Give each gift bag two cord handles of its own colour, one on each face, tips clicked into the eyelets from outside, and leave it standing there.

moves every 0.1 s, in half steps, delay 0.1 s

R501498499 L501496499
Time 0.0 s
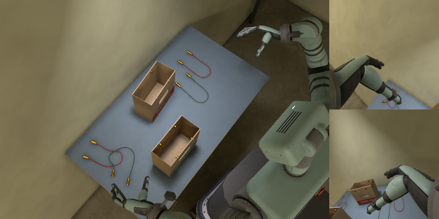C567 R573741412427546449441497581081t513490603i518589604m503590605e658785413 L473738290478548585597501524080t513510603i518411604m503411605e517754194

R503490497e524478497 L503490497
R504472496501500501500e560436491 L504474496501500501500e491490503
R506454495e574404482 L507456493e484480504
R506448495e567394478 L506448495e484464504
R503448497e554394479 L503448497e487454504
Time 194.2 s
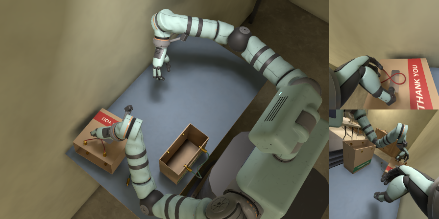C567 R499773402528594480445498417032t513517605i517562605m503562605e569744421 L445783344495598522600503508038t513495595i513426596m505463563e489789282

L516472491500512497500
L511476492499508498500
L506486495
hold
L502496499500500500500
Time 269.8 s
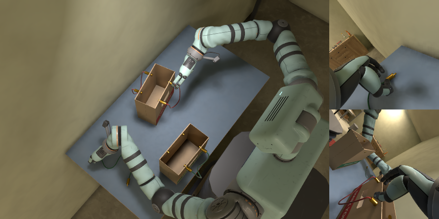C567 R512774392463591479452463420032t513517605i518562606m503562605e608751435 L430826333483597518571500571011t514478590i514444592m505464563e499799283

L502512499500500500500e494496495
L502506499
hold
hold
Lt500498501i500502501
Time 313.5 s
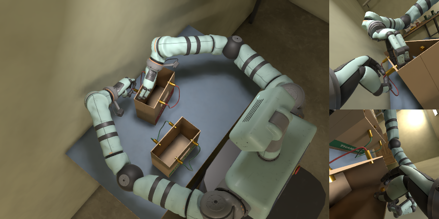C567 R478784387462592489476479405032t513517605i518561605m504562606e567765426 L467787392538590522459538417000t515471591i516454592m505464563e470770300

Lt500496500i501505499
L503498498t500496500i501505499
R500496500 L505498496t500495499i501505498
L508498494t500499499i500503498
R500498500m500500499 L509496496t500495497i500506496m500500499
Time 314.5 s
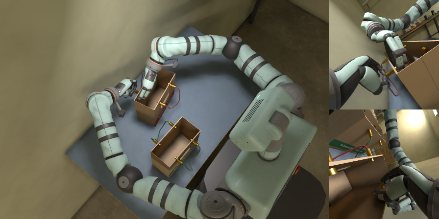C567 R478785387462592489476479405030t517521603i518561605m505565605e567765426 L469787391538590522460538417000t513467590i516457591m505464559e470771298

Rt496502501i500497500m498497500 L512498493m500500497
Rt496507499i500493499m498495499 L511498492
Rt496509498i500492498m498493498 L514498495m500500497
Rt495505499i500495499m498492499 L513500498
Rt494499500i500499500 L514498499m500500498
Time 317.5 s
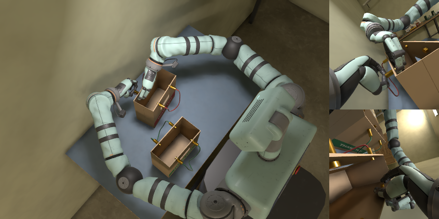C567 R477784387462592489476479405026t519526603i518560606m506567606e567765426 L469787391538590522460538417000t513465589i516458591m505462553e470771298

hold
hold
hold
hold
hold
R493498508500500500500 L513494498501500502500
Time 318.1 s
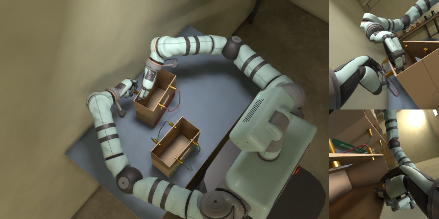C567 R477784387462592489476479405026t519526603i518560606m506567606e567765426 L469787391538590522460538417000t513465589i516458591m505462553e470771298

R493498510500498500500 L512494499501498502500
R492498513500498500500 L511494502501496502500
R494498515503496500500 L512494503501494502500
R495500514501496502500 L512496503501494502500
R496502511500500500500 L513500500501496502500
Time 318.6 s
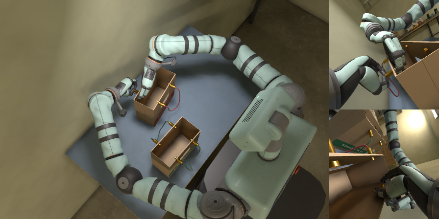C567 R477784389462592488480479404026t520525604i518560606m506567606e566765425 L469787392537590523463538415000t513465589i516458591m505462553e469771297

R498502507500510500500 L509500498
R500500503500518500500 L506498498
R501500502500520500500 L503498498
R500498500500520500500 L502498499
R500498500500516500500 L500498497
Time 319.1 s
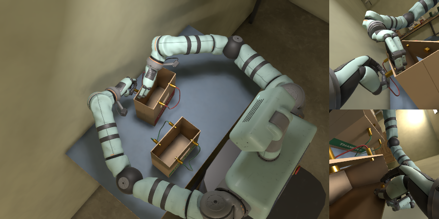C567 R478785389461592491470479407029t516522604i518560606m505567606e569765427 L469787393537590524464538415000t513465589i516458591m505462553e470771298

R501498502500512500500
R501498502 L502498496t502495497i501505496m500500502
Lt502505501i500494499m500502504
Lt501512503i498487501m500501508
Rm499495499 L503496498500500500500t501513503i498486501
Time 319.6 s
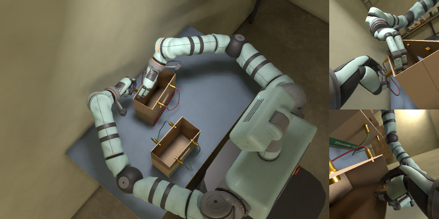C567 R478785389461592494465479409032t514519604i518560606m504566606e570765428 L468788393536590524464537415000t513467589i516455590m505464556e470771298

Lt501513502i498488501m500499505
Lt501505499i499495500
Lt500501499i500499500
R502494499 Lt500501499i500499500m500500501
R503488498 L502488499
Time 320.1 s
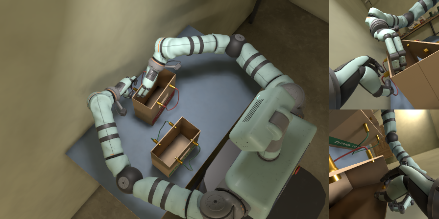C567 R477785389461592494464479409031t513518604i518560606m503562605e570765428 L468787393536590524464537415013t514479591i514442592m505463562e470771298

R508478497 L500476500
R512462493t500499500i500501500 L499460498
R514452492 L500450497
R514456492 L502450499e497466510
R512464493 L502458499
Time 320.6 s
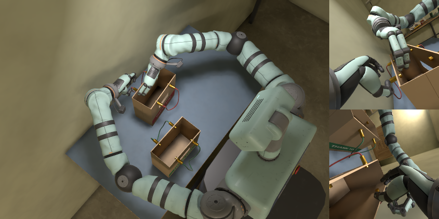C567 R480776388461592494464479409032t513517604i518561606m503562605e571760429 L468779393536590524464537415015t514480590i514441592m505463563e469765299

R506478495 L502476499
R503490498
L502496499
hold
hold
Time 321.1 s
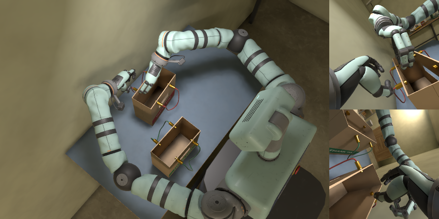C567 R481773387461592494464479409032t513517604i518561606m503562605e571758429 L467775393536590524464537415015t514480590i514441592m505463563e468763299

hold
L503498498
R503498500
hold
hold
hold
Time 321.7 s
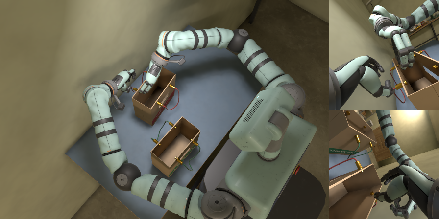C567 R481773388461592494464479409032t513517604i518561606m503562605e571758429 L468775393536590524464537415015t514480590i514441592m505463563e468763299

R512498516506500498500 L510498510499502506500t500499500i500501500
R525500536514500495500 L518502527500504510500t500495499i501505498m500500499
R538502557520500493500 L530504545498506514500t500499500i500502500m499500500
R546504568521500491500 L536506558499508518500t500494498i501505498m500500498
R538502557517500492500e527480512 L539506561500510523500t500500501i500500501m500500501
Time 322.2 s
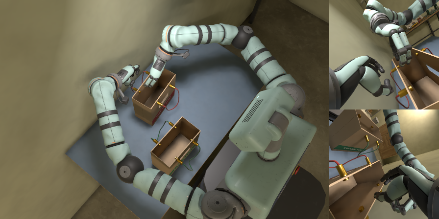C567 R488774399465594506463493407032t513517604i518561606m503562605e578755433 L472777403528593522456533416011t514477590i515444591m505463562e473761309

R524500535512500496500 L536506558501508522500t500498499i500503499m501500500
R511498514506500498500 L527504542501506514500t500502501i499498501m500500501
L518502524500504510500
R499498496502500499500 L509498508
hold
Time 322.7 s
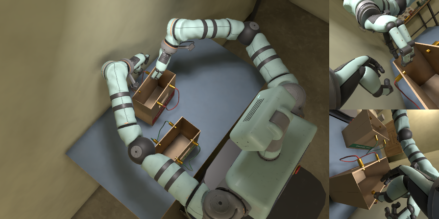C567 R491775405468594511463498407032t513517604i518561606m503562605e580753434 L478779413518596520448526419011t514477590i514444591m505463562e480757320

hold
hold
hold
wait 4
R496506498 L501504494501500502500
R492516499 L502512493
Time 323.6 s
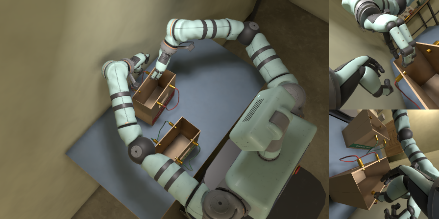C567 R491775405468594511463499407032t513517604i518561606m503562605e580753434 L478779413517596520448527419011t514477590i514444591m505463562e480757319

R493524500 L501518494
R497530500 L501522494
R499528498 L502524496
R497522500 L502520496
R496512501500498500500 L503514498
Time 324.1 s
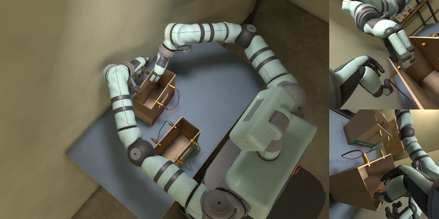C567 R489783405468594511463498407032t513517604i518561606m503562605e579758433 L478785413517596521448527419011t514477590i514444591m505463562e480761318

R496504501 L502510496
R498500501
R498498501 L502500496
hold
R500496497
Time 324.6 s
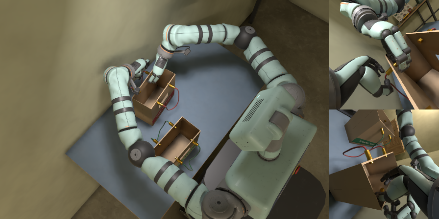C567 R488784406468594511464498407032t513517604i518561606m503562605e578758433 L478787413517596521448527419011t514477590i514444591m505463562e480763318

Lt500497500i500503500
Lt501495500i501505500
hold
Lt500497500i500505500
Li500505500
Lt500499500i501505500
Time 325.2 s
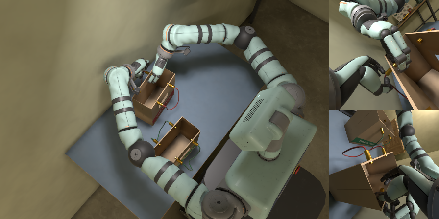C567 R488784406468594511464498407032t513517604i518561606m503562605e578758433 L478787413517596521448527419004t515473590i515449592m505463562e480763318

Lt500498500i501505500
Lt500497500i501505500
Lt500497500i500505500
Lt500496500i500505499
Lt500496500i501505499
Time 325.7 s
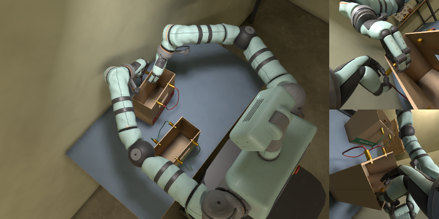C567 R488784406468594511464498407032t513517604i518561606m503562605e578758433 L478787413517596521448527419000t515470591i516456592m505463562e480763318

L504496495t500495499i501505498
L507496492t500497499i500501499
R499498498 L508498491t501495497i501505497m500500499
R496498501 L510498493t501493496i501508495m500500497
R495498504 L510496493t502490494i502511493
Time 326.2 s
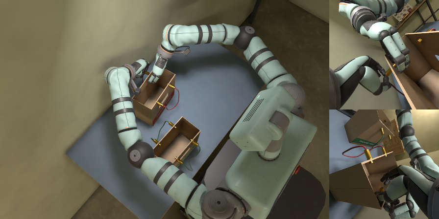C567 R488784406468594511464498407031t514518604i518561606m504562605e578758433 L478788412517596521448527419000t514469591i516456592m505463562e479763317

R495500504t497498500 L512496493t502489494m500500497
R494500505t495495501m499497500 L514498492t501488493i500511492m500500497
R492502506m498496500 L513498490t502487493i502513491
Rt493494501m498495500 Lm500500497
Rt491493501m497495500 L510498493t503488493i503513491
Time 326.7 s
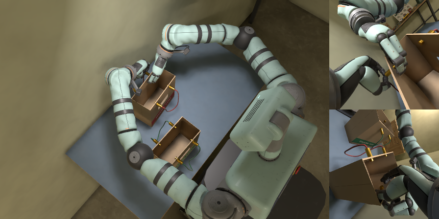C567 R488784406468594510465498406030t518521604i518561606m506565605e578758432 L479787411517596521449527418000t513467590i516457592m505463557e478764316

Rt490492500m496494500 L510498493m500500498
Rt489491500m496493500 L511500494m500500498
Rt488491500 L514498495m500500498
R490502507t488490500m497492499
Rt487490500 L514496495503502500500m500499498
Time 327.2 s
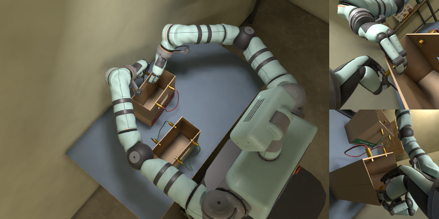C567 R488784406468594510465498406030t517520604i518561606m505564606e577758432 L479787412517596520449526418000t514466590i516457592m505463554e478764316

Rt486490500m497492499 L512496493
Rt485489499
Rt484489499m497492499
Rt483489499m496491499 L512498493
Rt482489499
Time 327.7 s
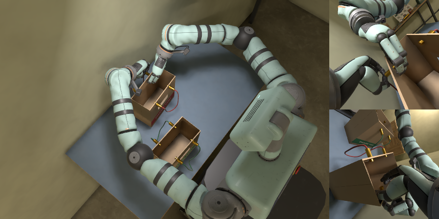C567 R488784405468594509465498406031t517519604i518561606m505563606e577758432 L479787412517596521448527419000t513466590i516457592m505462553e478764316

Rt482488499
Rt481488498m497491498
hold
Rt481488498m497491498
Rt480488498
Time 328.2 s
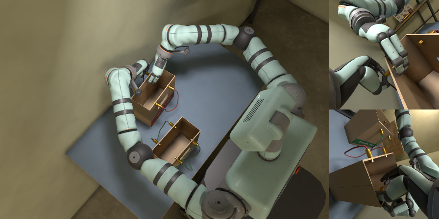C567 R488784405468594509465497406031t515518604i518561606m503562605e577759432 L479787412517596521449527419000t512465589i516456592m505462553e478764316

Rm498491498
Rt480488498
hold
Rt479487498
Rt479487497m499490498
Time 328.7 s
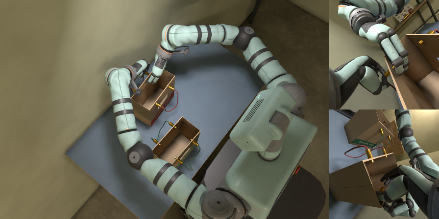C567 R488784405468594509465498406031t515518604i518561606m503562605e577758432 L479787412517596521449527419000t512465589i516456592m505462553e478764316

Rt478487497
hold
hold
hold
Rt477487496m499490497
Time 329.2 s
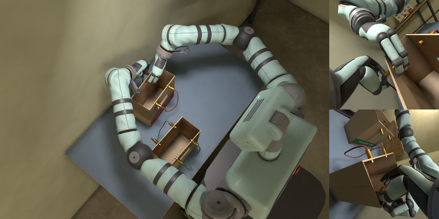C567 R488784405468594509465498406031t514518604i518561606m503562606e577758432 L479787412517596521449527419000t512465589i516456592m505462553e478764316

Rt477486496
Rt476486496
hold
hold
hold
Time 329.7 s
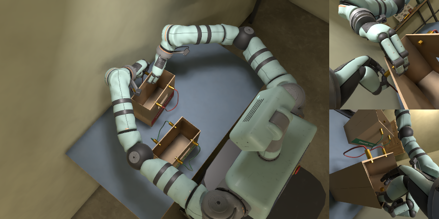C567 R488784405468594509465498406032t514517604i518561606m503562605e577758432 L479787412518596521449527419000t512465589i516456592m505462553e478764316

hold
hold
Rt477488497
hold
Rt478489497m500491498
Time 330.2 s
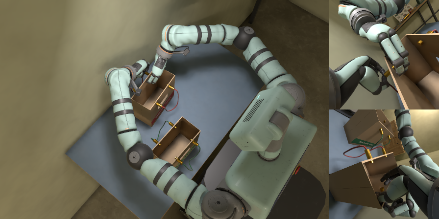C567 R488784405468594510465498407032t514517604i518561606m503562605e577758432 L479787412517596521449527419000t512465589i516456592m505462553e478764316

hold
Rt479488497
Rm499491498
Rt480488497
hold
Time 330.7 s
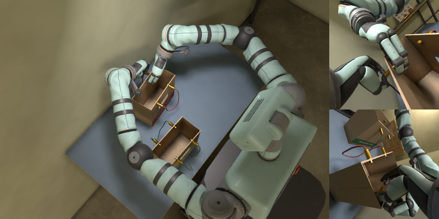C567 R487784405468594510464497407032t514517604i518561606m504561605e577758432 L479787412517596521449527419000t512465589i516456592m505462553e478764316

Rm498491498
R493500510502504503500
R495500506504510502500t481488497 L511496494
R500498503503514500500 L506496495
R501496502501516502500 L503496498
R502494499501516502500t485492498m499495499 L502498499
R503494498503512500500t489495499 L503498498
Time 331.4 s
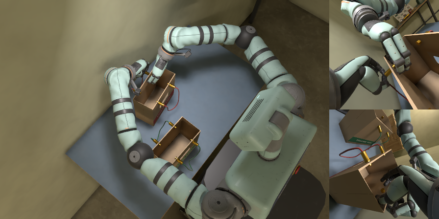C567 R488784405469594513455497411036t505511603i518561606m503556604e580758434 L478787412518596521448527419000t513465589i516457591m505462552e479763317

R500494497503508500500t493499499m499499500 L502498496t503491495
R500496497t496502500m499502501 Lt502497498i501505496m500500502
Rt498504500m499503501 Lt501506501i499494499m500502505
Rt500505500m500504501 Lt501512502i498486500m500500506
Rt502506500m500505501 Lt500513502i498486500m500501505
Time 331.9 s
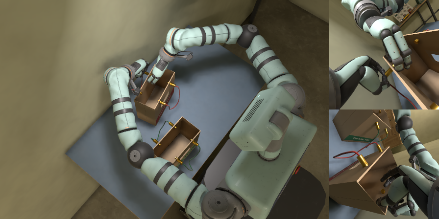C567 R489784405470594515451498413036t501510604i518561606m502556604e581757434 L478787412517596521448527419000t514468589i516455591m505463555e479763317

Rt504506500m501505501 Lt500511502i498488501
Rt510504501 Lt500505500i499496500m500500504
Rt510502501m501502500 Lt500501500
R502494499m501501500 L502494496t500501499i500499500m500500503
R503486498 L500486497
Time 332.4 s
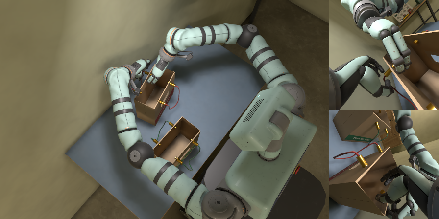C567 R488784405470594515451498413033t510516605i518561606m503561605e581757434 L478787412517596521448527419013t514479591i514443591m505463561e479763317

R506476495 L500474497
R511462492 L500460497t500501500i500499500
R513454488 L500450497
R512456489 L500450497
R510464493 L502460496
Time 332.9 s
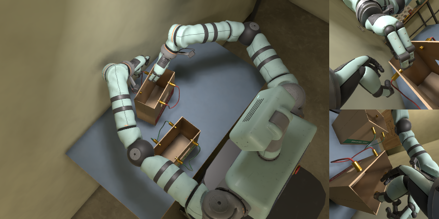C567 R490776403469594516451498413033t512516605i518561606m503562605e581752434 L478778413517596521448527419015t514480590i514441591m505464562e480757319

R506480495 L502478496
L500492497
R500496497
hold
R506498498498500501500 L501496492
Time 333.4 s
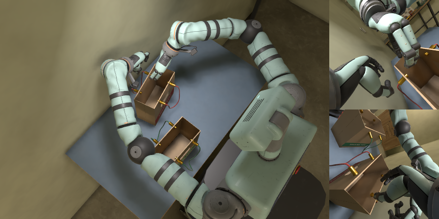C567 R491773403470594515451498413033t512516605i518561606m503562605e582751434 L478775413517596521448527419015t514480590i514441591m505464562e480756319

R524500505493502500500 L491494479502500499500e489498486
R542500516484502499500 L478490464506500498500t500502500i500498500
R563498530474504499500 L462486446508498497500
R577496542469506499500t500498500i500503500m500503500 L452484434509498496500
R582488551466508498500t500494500i500507500m500507500e587508515 L447482427511498494500
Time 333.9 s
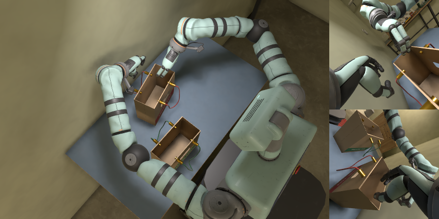C567 R504773409470595500448483416033t512516605i518562606m503562605e597754438 L470772402519594527449533420018t514482590i514439591m505464562e472758308

R578480556468510497500m500506500 L447482427511500494500
R575474559470514497500 L447484427509500496500
R576472560470518497500 L451484432508498497500
R579474558473522498500e580504492 L464488449506498498500
R577476552478524497500e574514489 L480492470506500498500
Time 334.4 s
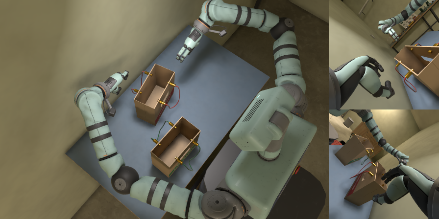C567 R523768423469593479438464431045t512511605i518568606m503568605e621754439 L457769386521591535452541423018t514482590i514439591m505464562e466762293

R560484540484518499500e548516491 L493496485
R538490524492510499500e528516494
R516494511496506498500
hold
L499496496
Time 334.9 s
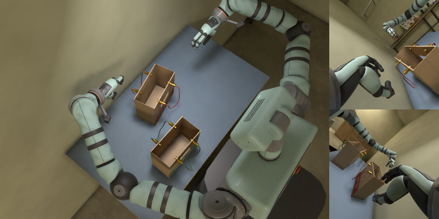C567 R534765430467591473430458443045t512511605i518568606m503568605e630756437 L455769384522591536452543423018t514482590i514439591m505464562e466762292

hold
hold
L502496496t500501500
L501494482500496500500t499506500i499494500
L498490461500490500500t498507501i499493500
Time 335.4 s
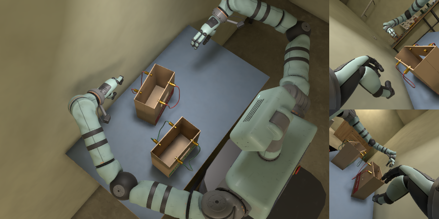C567 R534765431467591473430458443045t512511605i518568606m503568605e630756437 L455768381521591537454542422022t514485590i514436592m505464562e465763290

L496484438500486500500
L495480424500482500500t500503500e487498414
L495480418499480498500
L497480417499480498500
L495480418499480498500
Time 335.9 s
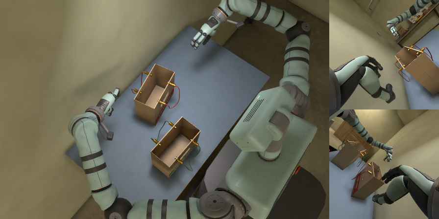C567 R534765430467591473430458443045t512511605i518568606m503568605e630756437 L454764363515591539467542416028t513489591i513432591m505464562e463762266

L495482424500482500500
L497486440500488500500
L498490461499492498500
L499494483
hold
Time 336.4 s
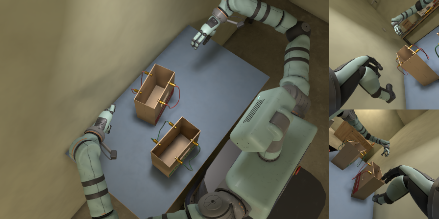C567 R534765430467591474430458443045t512511605i518568606m503568605e629756437 L452761350511591540477542412028t513489591i513432591m505464562e465760251

hold
R503496498
hold
hold
hold
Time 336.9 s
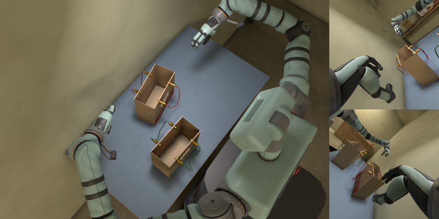C567 R534765430467591474430458443045t512511605i518568606m503568605e630756437 L452761350511591540476542412028t513489591i513432591m505464562e465760251

hold
hold
hold
hold
hold
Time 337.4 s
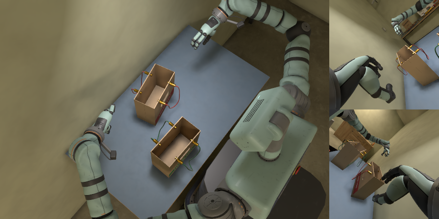C567 R534765430467591474430458443045t512511605i518568606m503568605e630756437 L452761350511591540476542412028t513489591i513432591m505464562e465760251

hold
hold
hold
hold
hold
